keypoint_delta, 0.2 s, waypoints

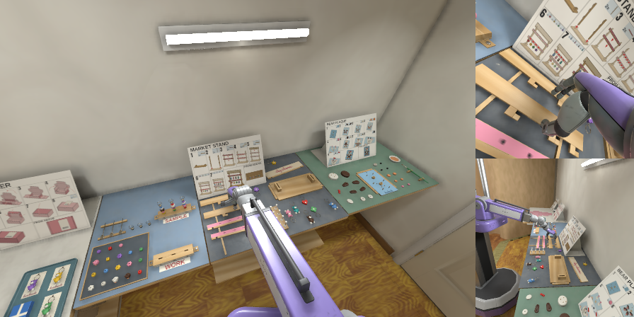R -26 830 586, 0 100 0, -31 0 95, 56, tips 15 12 122, 24 83 123, 6 83 123, -9 31 79, -18 32 70. Base. Camera 876, 0 66 75, 100 0 0

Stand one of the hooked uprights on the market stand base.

R500510494501500495499500503t500500500i500500500m500499500r500500500l501500500
